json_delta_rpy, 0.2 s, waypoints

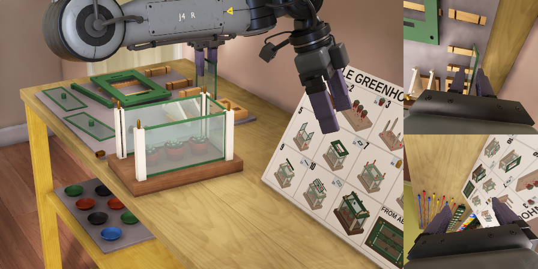R 405 -304 261, 32 -22 -92, 56 83 0, 94. L 335 445 92, 0 0 -100, 94 34 0, 28. Base. Camera -17 -1251 688, 18 89 -42, 98 -20 0

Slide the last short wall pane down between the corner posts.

{"right": {"position": {"x": 0.1, "y": 0.0, "z": 0.1}}, "left": {"position": {"x": 0.4, "y": -0.1, "z": 0.1}, "grip": 0.00}}
